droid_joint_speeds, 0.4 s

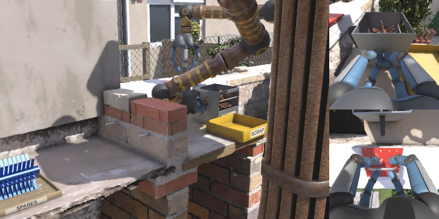R joints 27 78 -84 72 79 -90 -13, 816 -126 231, -1 4 -100, 53 85 3, 43, tips 0 -32 179, 32 0 178, 0 31 179, -32 0 179. L joints -63 67 128 104 -6 -114 1, 585 -77 92, 24 -91 -35, -62 -41 66, 2, tips 0 12 178, 13 -1 177, 1 -10 178, -9 0 178. Torso joints 394. Base. Camera -693 857 488, 84 -48 -25, -50 -87 -1

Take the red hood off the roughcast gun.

[0.62, -0.13, 0.03, 0.65, 0.09, -0.04, -0.01, 0.78, 0.000, 0.000, 0.000, 0.000, 0.000, 0.000, 0.000, 0.000, 0.000, 0.000, 0.000, 0.000, 0.02, -0.02, 0.00, -0.03, 0.01, 0.00, -0.01, 0.98, 0.000, 0.041, 0.023, 0.051, -0.002, 0.030, 0.003, -0.060, 0.038, -0.058, 0.000, 0.038, 0.002, 0.000, 0.000, 0.000]
